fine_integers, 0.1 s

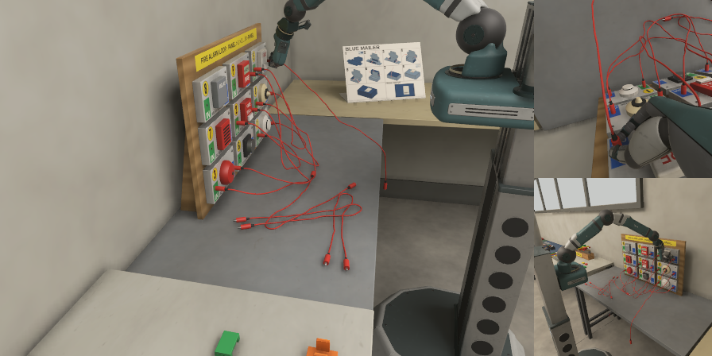R 744 -279 1129, 68 -60 -41, -7 50 -86, 2, tips 15 35 124, 16 58 125, 6 45 63. Base. Camera 155 1236 1442, 34 -83 -45, -93 -36 -4
74438,-27949,112881,-5621,21561,-11945,169,1475,3475,12450,1583,5778,12526,608,4509,6309,0,0,0

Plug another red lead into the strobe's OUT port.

74708,-27915,113029,-5817,21062,-12137,36,1500,4957,11958,1810,4326,11974,603,4506,6290,-3,0,1
